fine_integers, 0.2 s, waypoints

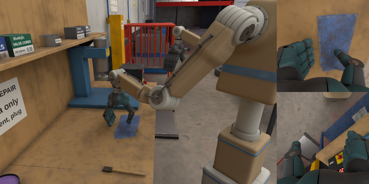R 663 -241 228, 0 0 -100, 0 100 0, 156, tips 0 -96 181, 43 93 184, 14 93 184, -14 93 184, -43 93 184. L 540 389 40, 2 0 -100, -72 -70 -1, 74, tips 0 54 181, 43 -45 184, 14 -45 184, -14 -45 184, -43 -45 184. Camera -265 893 596, 72 -58 -38, -63 -78 -1
66281,-24092,22774,15,-31388,50,15640,0,-9582,18063,4273,9286,18368,1425,9286,18368,-1424,9286,18368,-4273,9286,18368,53966,38948,3997,-28883,12168,-265,7366,0,5432,18108,4273,-4514,18357,1424,-4514,18357,-1424,-4514,18357,-4273,-4514,18357

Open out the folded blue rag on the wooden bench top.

66186,-24143,22788,7,-31396,47,15640,0,-9581,18064,4273,9284,18368,1425,9284,18368,-1424,9284,18368,-4273,9284,18368,52198,37713,4297,-29305,12196,61,7102,0,5031,18008,4273,-4612,18360,1424,-4612,18360,-1424,-4612,18360,-4273,-4612,18360
